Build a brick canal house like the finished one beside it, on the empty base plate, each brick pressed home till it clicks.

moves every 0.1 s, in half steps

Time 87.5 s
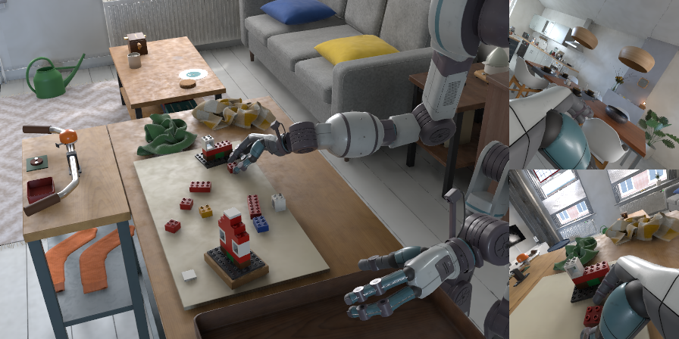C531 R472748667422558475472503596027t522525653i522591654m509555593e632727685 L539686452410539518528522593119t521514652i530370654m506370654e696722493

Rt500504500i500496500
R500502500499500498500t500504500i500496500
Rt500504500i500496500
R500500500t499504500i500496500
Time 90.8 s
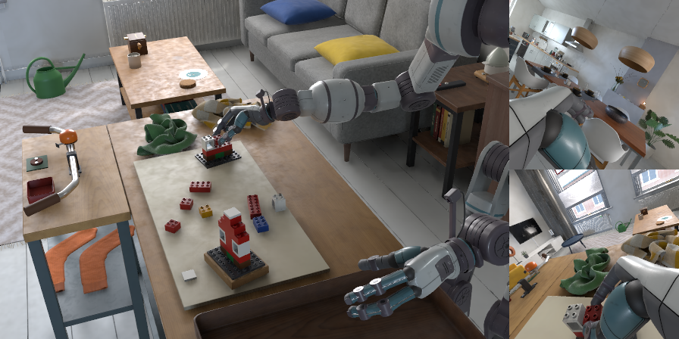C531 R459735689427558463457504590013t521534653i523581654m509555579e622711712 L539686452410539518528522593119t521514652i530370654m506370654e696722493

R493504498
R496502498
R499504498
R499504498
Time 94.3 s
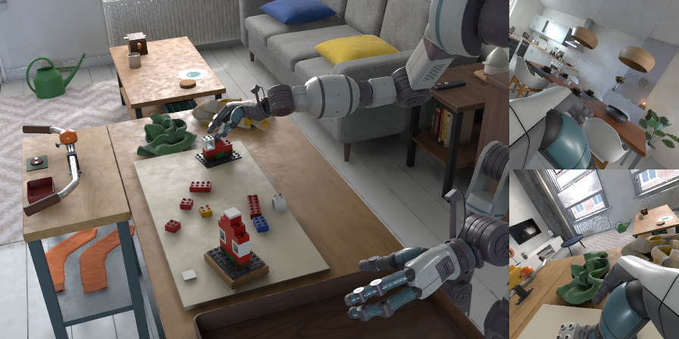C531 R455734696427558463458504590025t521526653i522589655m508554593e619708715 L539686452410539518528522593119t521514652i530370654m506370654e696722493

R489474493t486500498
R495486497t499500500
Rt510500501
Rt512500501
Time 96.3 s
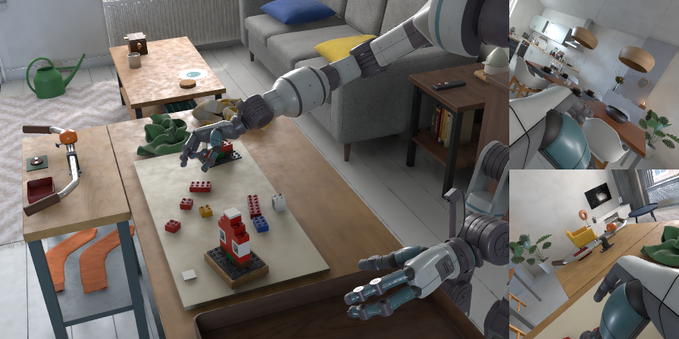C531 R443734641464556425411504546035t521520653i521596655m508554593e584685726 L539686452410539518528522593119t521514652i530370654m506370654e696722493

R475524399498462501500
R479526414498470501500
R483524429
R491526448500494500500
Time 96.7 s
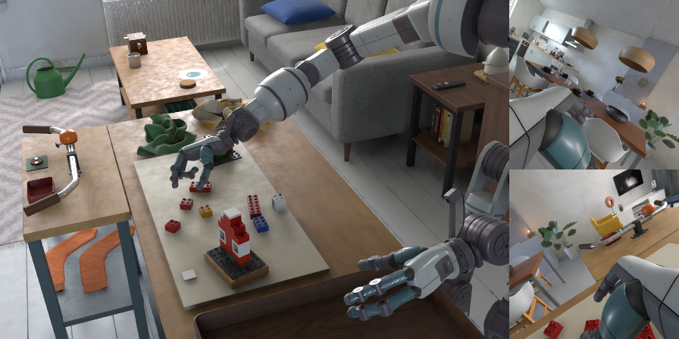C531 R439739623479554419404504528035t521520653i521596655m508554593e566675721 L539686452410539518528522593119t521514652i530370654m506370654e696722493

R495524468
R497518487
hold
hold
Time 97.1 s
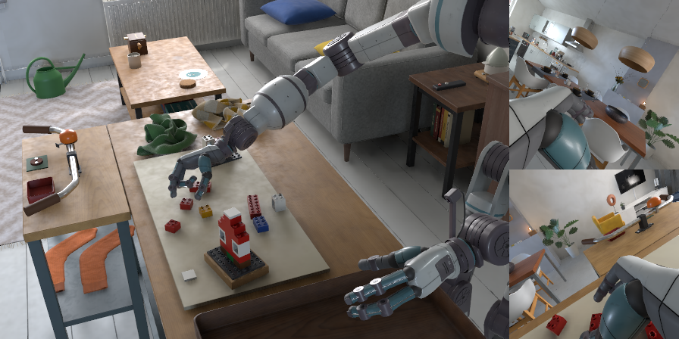C531 R438743618479555419404504527035t521520653i521596655m508554593e564679718 L539686452410539518528522593119t521514652i530370654m506370654e696722493

hold
hold
R500512500t500503500i500498500
R500526500t500506500i501495500
R502532499499498498500
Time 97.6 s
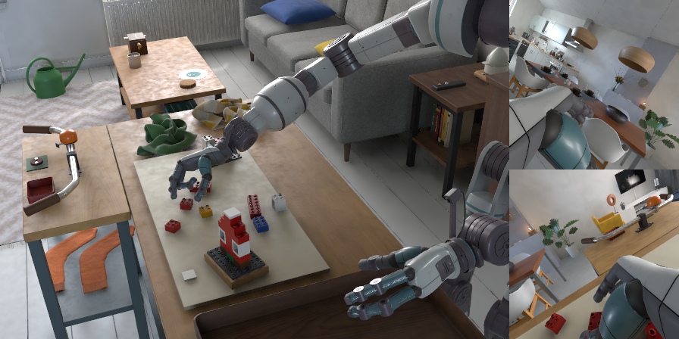C531 R438745618479555419404504527032t521522653i521594655m508554593e564680717 L539686452410539518528522593119t521514652i530370654m506370654e696722493

R500528500t500504500i501495500
R500518500t500503500i500495500
R500512500t500503500i500495500
R500504500t500503500i500495500
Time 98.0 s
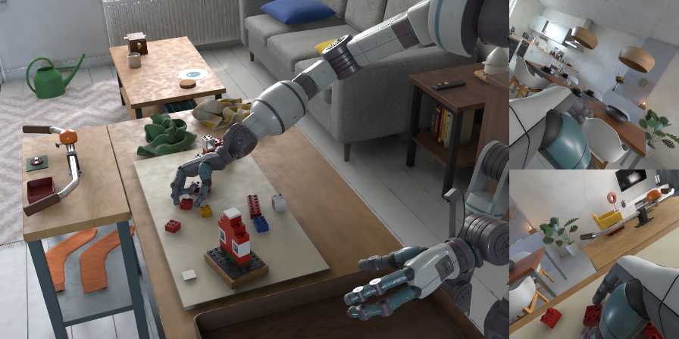C531 R438750618480554418404505526024t521527653i522588655m508554593e563681716 L539686452410539518528522593119t521514652i530370654m506370654e696722493

Rt500503500i501495500
Rt500503500i501495500
Rt500504500i501495500
Rt500504500i500495500
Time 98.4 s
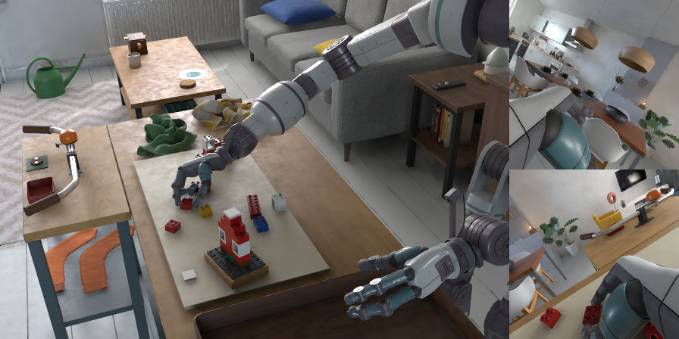C531 R438750618480554418404504526018t522530653i523583655m508554593e564681716 L539686452410539518528522593119t521514652i530370654m506370654e696722493

Rt500504500i500495500
Rt499500500i500499500
Rt500504499i500495499m500500499
Rt500509498i501491497m500499496
Rt501512498i502489497
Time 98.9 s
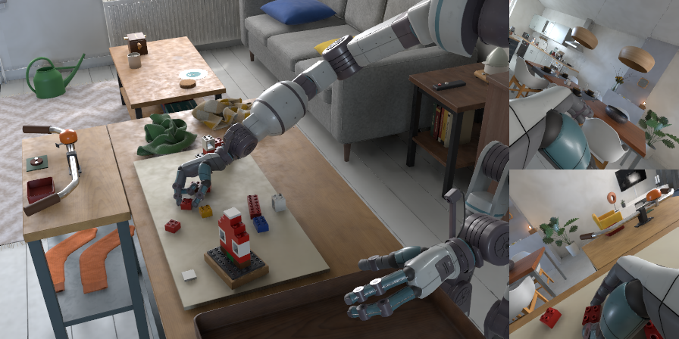C531 R438750618480554418404504526015t521532653i523580655m508554592e564681716 L539686452410539518528522593119t521514652i530370654m506370654e696722493

Rt501511498m500500496
Rt501513497i502489497m500500496
Rt501512497m500500496
R501492502m500500496
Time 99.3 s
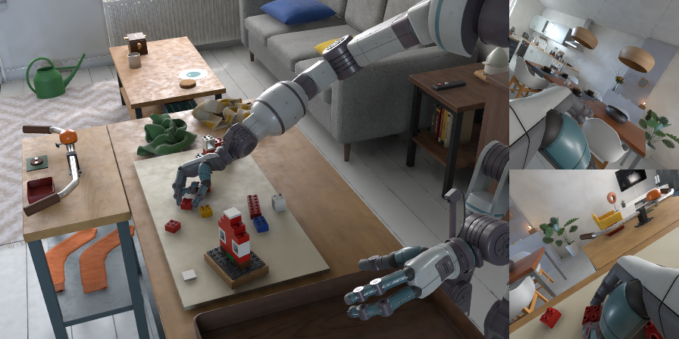C531 R438750618480554418404505526013t521533653i524579655m509554586e564681716 L539686452410539518528522593119t521514652i530370654m506370654e696722493

R501480504
R506466521500502500500m500500496
R514458543500506500500
R524458565500514500500m500500496
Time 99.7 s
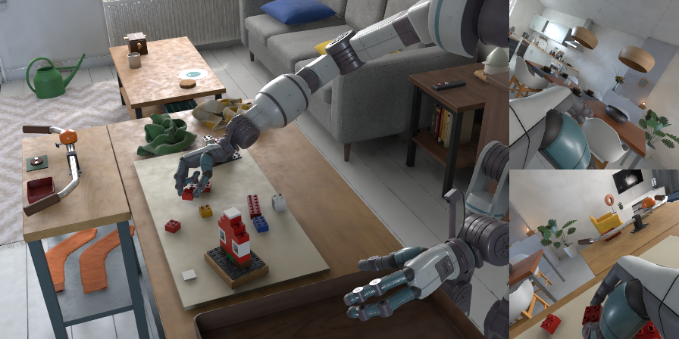C531 R440743624478555419404505529013t521533653i524579655m509554582e567678720 L539686452410539518528522593119t521514652i530370654m506370654e696722493

R532462584500524500500e597536537
R538466595500532500500m500501498e620562524
R538466598500536500500e624570510
R537466596498538501500e618570497
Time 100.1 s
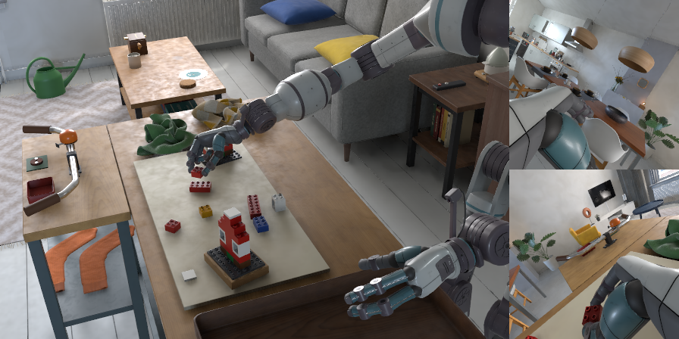C531 R447735643461555426413505549014t521533653i524579655m509555579e588688725 L539686452410539518528522593119t521514652i530370654m506370654e696722493

R535468598500538500500
R535468598500538500500
R535466595500538500500
R537470594498538501500e584552471
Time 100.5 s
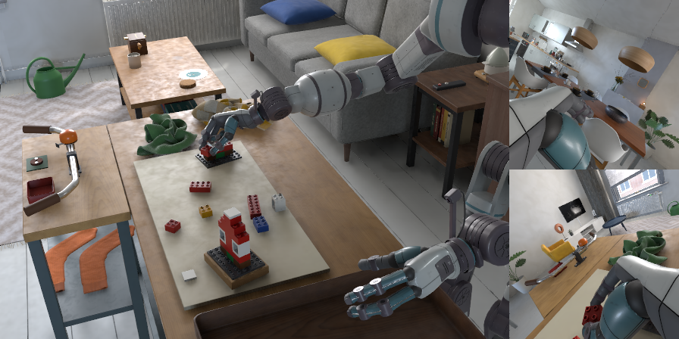C531 R454728663443555438429505570014t521533653i524579655m509555579e608699722 L539686452410539518528522593119t521514652i530370654m506370654e696722493

R534468593498538501500e571544471
R533468592500538500500e560538469
R530468589500536500500e552536469
R526480580501532502500e539532469
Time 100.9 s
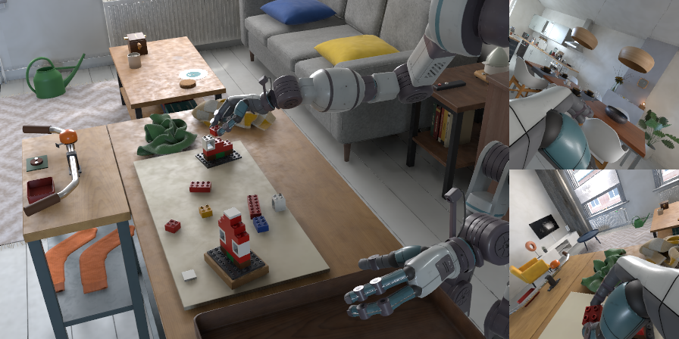C531 R460721682430554454448505585014t521533653i524579655m509555579e621706717 L539686452410539518528522593119t521514652i530370654m506370654e696721493

R517502566500526500500
R506522542500518500500
R495544519
R490550503
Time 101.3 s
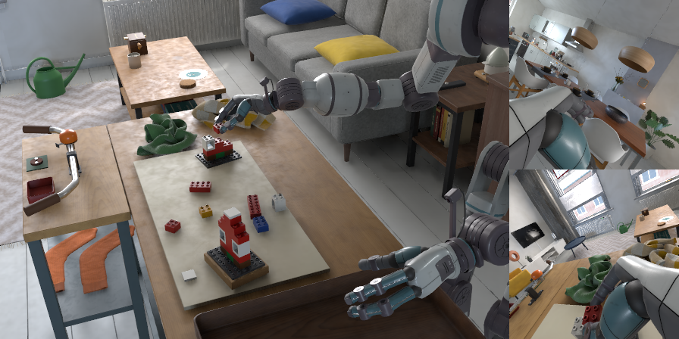C531 R461727690425554462457505590014t521533653i524579655m509555579e625711712 L539686452410539518528522593119t521514652i530370654m506370654e696722493

R492538496e496514483
R495522497e498506491
Re497502497
hold
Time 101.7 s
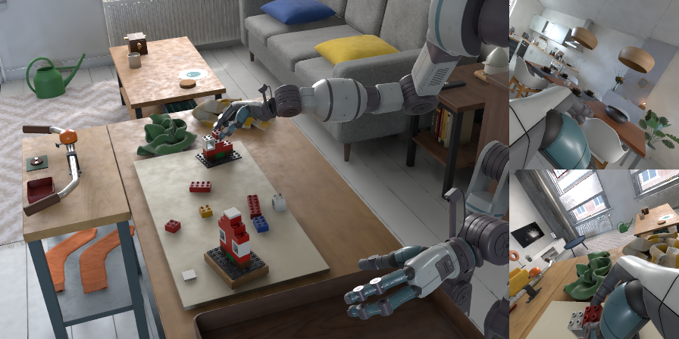C531 R460731690425554462457504590014t521533653i524579655m509555579e625713710 L539686452410539518528522593119t521514652i530370654m506370654e696722493

hold
hold
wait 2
R496502498
R492504496499500498500
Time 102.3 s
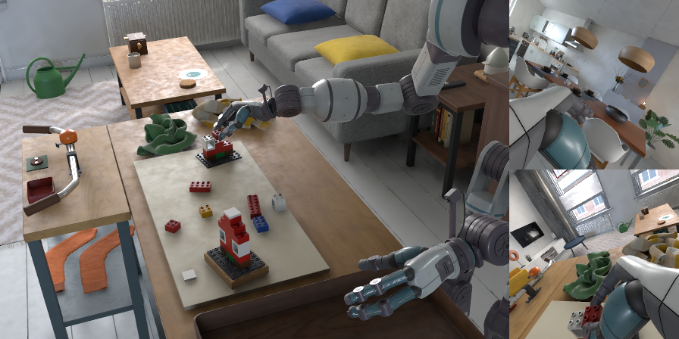C531 R460731690425554462457505590014t521533653i524579655m509555579e624713709 L539686452410539518528522593119t521514652i530370654m506370654e696722493

R491504495
hold
R497504497
R500506500t502512497i501489497m500501499
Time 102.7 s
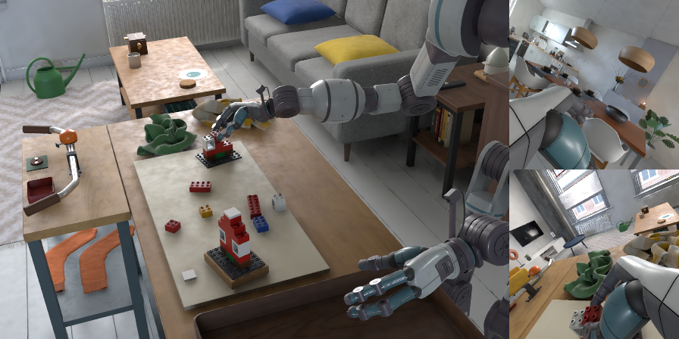C531 R458732689426555462457505590014t521533653i524579655m509555579e623713709 L539686452410539518528522593119t521514652i530370654m506370654e696722493

R500508500
R500508500
R500508500
R500508500
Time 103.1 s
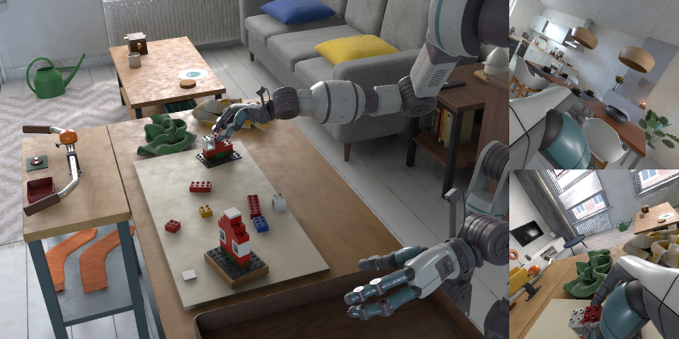C531 R458733689426554461457505590014t522533653i523579655m509556578e623714708 L539686452410539518528522593119t521514652i530370654m506370654e696722493

R500508500499502498500
hold
hold
R500504500500500500500t500508498i501491498
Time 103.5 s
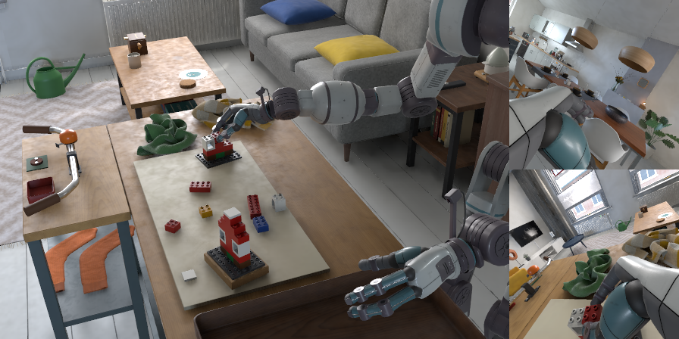C531 R458733689425554462458506590014t523533653i523580655m509556578e623714708 L539686452410539518528522593119t521514652i530370654m506370654e696722493

Rt500503500i500497500
R499502498t500499500i500501500
R499498498e497496505
R499486498t500499500e496492511
R498470501t500499500i500501500e494488515
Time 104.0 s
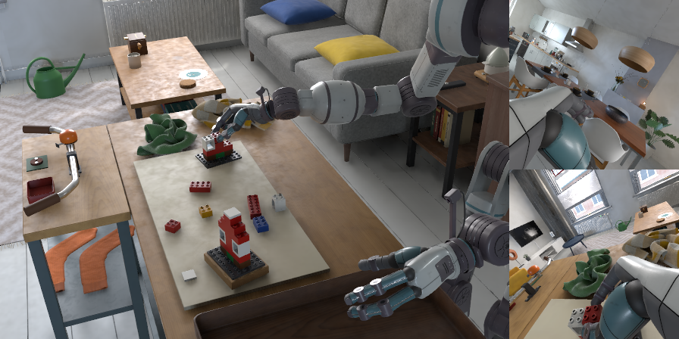C531 R458732689425554462458506590017t523531653i523582655m509556578e623713709 L539686452410539518528522593119t521514652i530370654m506370654e696722493

R496462508t500497500i499503500e493486516
R494464515501500502500t500495500i499507500m500499504e489484519
R487478526t499496500m500498508
R484490531m500499511
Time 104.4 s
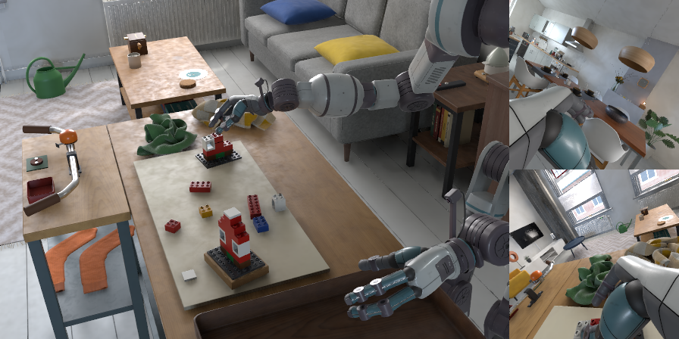C531 R457726692425554462458505591023t522527653i522587655m509554582e621711712 L539686452410539518528522593119t521514652i530370654m506370654e696722493

R486504527503500500500i500502500m500499509
R494514518m500501506
R496518508m500500503
R500520503m500501502
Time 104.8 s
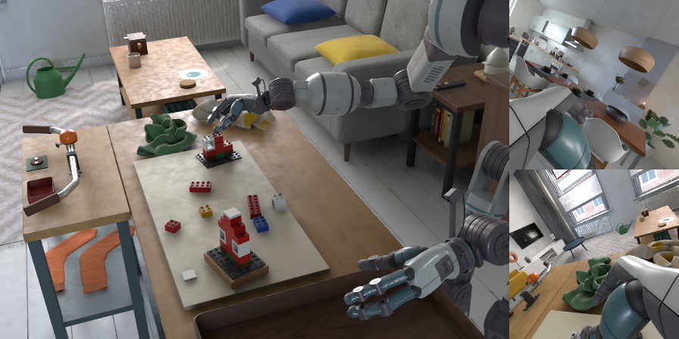C531 R455728696425555463458504591025t522527653i522589655m509554591e620710713 L539686452410539518528522593119t521514652i530370654m506370654e696722493

R504528502
R508536504m500500501e512508490
R508542504t497500500m500500501e512508490
R507540505t493500500e512508490
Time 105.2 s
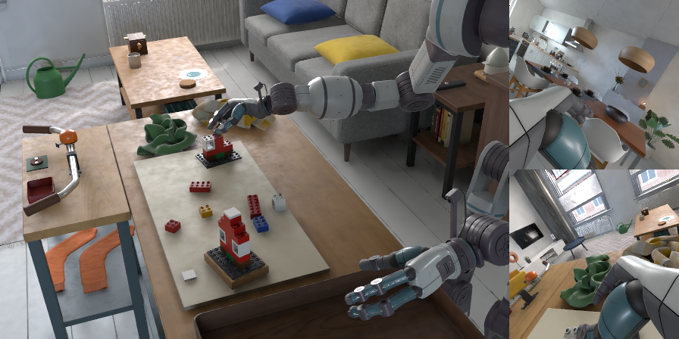C531 R456731696425554462458504590024t531527653i522589655m509554592e622711711 L540686452410539518528522593119t521514652i530370654m506370654e696722493

R508536509t488500501e512508493
R506526511t487498501e510504497
R498504504t484498501e500498503
R489480496t479498500e487494506
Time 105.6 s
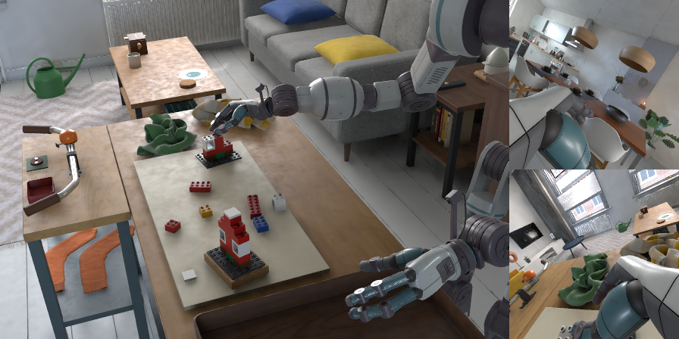C531 R457733697425554462458505591025t536527654i522589655m509554593e623711712 L540686452410539518528522593119t521514652i530370654m506370654e696722493

R482464491t479499500e479492509
R481460489t478500498e476490509
R488472492t485501498e485492507
Rt501501499
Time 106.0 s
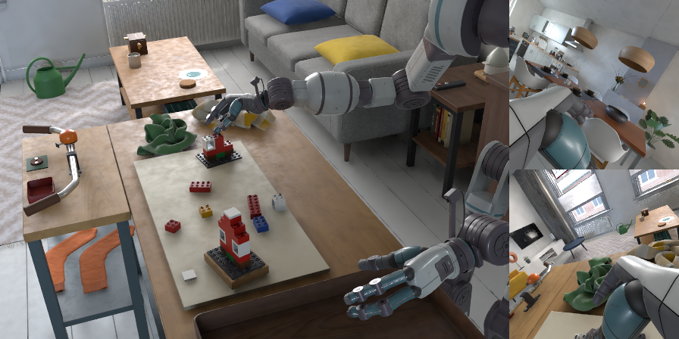C531 R454726696425554463458504591025t510526653i522589655m509554593e619709713 L539686452410539518528522593119t521514652i530370654m506370654e696722493

Rt510500501
Rt512500501
hold
R503496495t502497500i499503500
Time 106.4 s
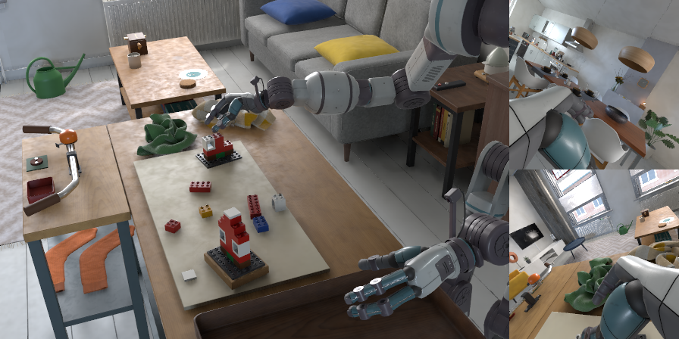C531 R454726696425555463458504591025t521526653i522589655m509554593e619709713 L539686452410539518528522593119t521514652i530370654m506370654e696722493

R509490485t501494500i499507500
R519490469500498500500t500494500
R531496449500494500500e523508494
R541504436502486499500t500498500e529494510
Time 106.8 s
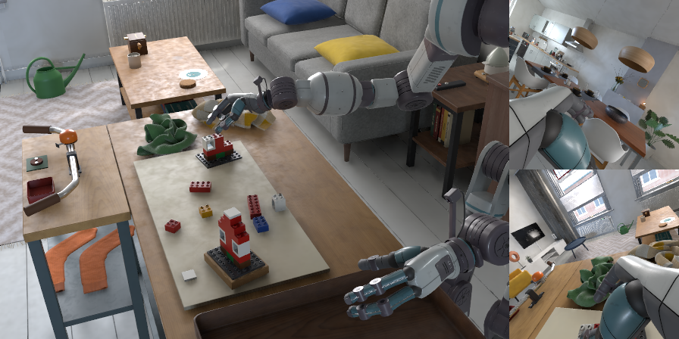C531 R457724690426555462456504590034t521521653i521596655m509554593e621710712 L539686452410539518528522593119t521514652i530370654m506370654e696722493

R542506435502474499500
R541506439502464499500
R539508440502460499500e518436567
R539508440502458499500e509426572
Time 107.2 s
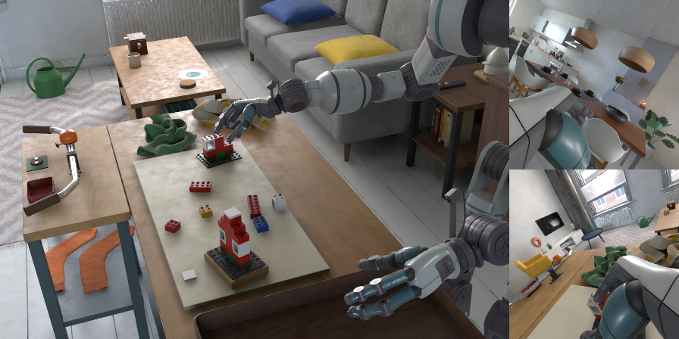C531 R466726676435556448439503579035t521520653i521596655m509554593e627703720 L539686452410539518528522593119t521514652i530370654m506370654e696722493

R538508439502458499500e498420571
R538508439502458499500e488416568
R538508439502460499500e479412566
R538508439502460499500e467410560
